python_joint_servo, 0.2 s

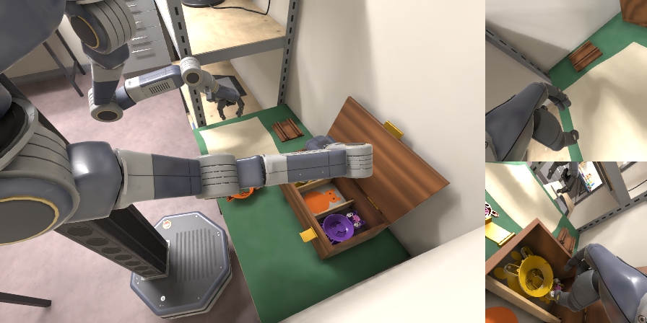R joints -26 51 40 44 17 -87 -110, 587 29 88, 22 18 -96, -23 97 13, 24, tips 15 19 124, 15 74 125, 7 44 65, -10 42 57, -22 41 52. L joints -33 -29 46 121 15 -63 9, 351 318 74, 0 0 -100, -97 -23 0, 45, tips 15 -17 124, 24 -77 125, 6 -77 126, -10 -40 66, -22 -40 59. Torso joints 648. Base. Camera 305 -369 656, 7 61 -79, 99 -15 -3
right.servo_j([-0.446, 0.897, 0.692, 0.767, 0.290, -1.514, -1.927])
right.gripper.move(0.024)
right.move_thumb(0.015, 0.019, 0.124)
right.move_index(0.015, 0.074, 0.125)
right.move_middle(0.007, 0.044, 0.065)
right.move_ring(-0.010, 0.042, 0.057)
right.move_little(-0.022, 0.041, 0.052)
left.servo_j([-0.582, -0.498, 0.807, 2.115, 0.261, -1.099, 0.153])
left.gripper.move(0.045)
left.move_thumb(0.015, -0.017, 0.124)
left.move_index(0.024, -0.077, 0.125)
left.move_middle(0.006, -0.077, 0.126)
left.move_ring(-0.010, -0.040, 0.066)
left.move_little(-0.022, -0.040, 0.059)
torso.move(0.648)
base.move(0.000, 0.000, 0.000)

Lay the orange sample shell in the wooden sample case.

right.servo_j([-0.540, 0.831, 0.698, 1.041, 0.301, -1.671, -1.833])
right.gripper.move(0.031)
right.move_thumb(0.015, 0.015, 0.124)
right.move_index(0.015, 0.078, 0.125)
right.move_middle(0.007, 0.044, 0.070)
right.move_ring(-0.010, 0.041, 0.062)
right.move_little(-0.021, 0.040, 0.056)
left.servo_j([-0.582, -0.499, 0.806, 2.116, 0.261, -1.099, 0.154])
left.move_little(-0.021, -0.040, 0.059)
